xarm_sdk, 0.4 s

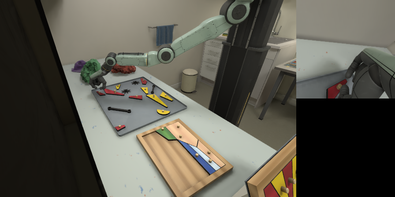R 739 -482 42, 2 -2 -100, 66 -75 3, 9, tips 22 36 129, 23 77 130, 8 52 89, -13 48 80. Base. Camera 940 547 566, -44 -73 -53, -85 52 -2
arm.set_servo_cartesian([739.2, -482.1, 42.3, 178.2, 0.0, 41.3])
arm.set_gripper_position(70)
arm.move_thumb(22.3, 35.9, 128.7)
arm.move_index(23.5, 76.7, 130.5)
arm.move_middle(8.1, 52.2, 89.4)
arm.move_ring(-13.3, 48.3, 79.8)
base.move(0.0, 0.0, 0.0)

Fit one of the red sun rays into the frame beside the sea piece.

arm.set_servo_cartesian([740.2, -482.1, 28.8, 178.2, 0.0, 41.3])
arm.set_gripper_position(73)
arm.move_thumb(22.4, 35.1, 128.8)
arm.move_index(24.3, 77.3, 130.5)
arm.move_middle(8.1, 52.3, 89.6)
arm.move_ring(-13.3, 48.2, 79.9)
base.move(0.1, 0.0, 0.0)
